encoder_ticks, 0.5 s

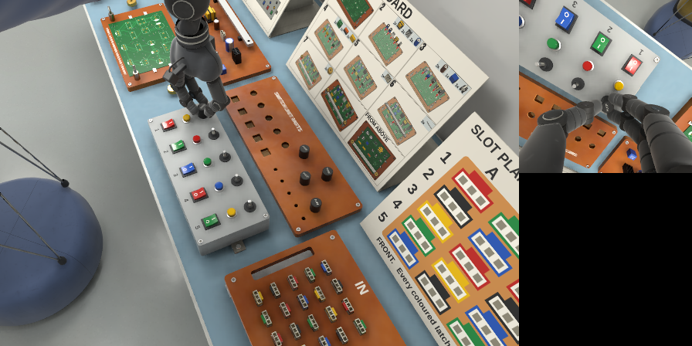R joints -34 127 28 120 -64 19 32, 630 -441 77, 0 0 -100, -38 93 0, 8, tips 0 -16 176, 15 14 178, -15 14 177. Torso joints 566. Base. Camera 393 -1055 779, 30 48 -83, 85 -52 1
1658,3494,2369,3413,1318,2269,2413,8,0,-16,176,15,14,178,-15,14,177,566,0,0,2048

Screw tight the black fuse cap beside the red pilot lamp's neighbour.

1633,3465,2423,3414,1269,2261,3045,0,0,3,166,15,-2,171,-15,-1,171,564,0,0,2048
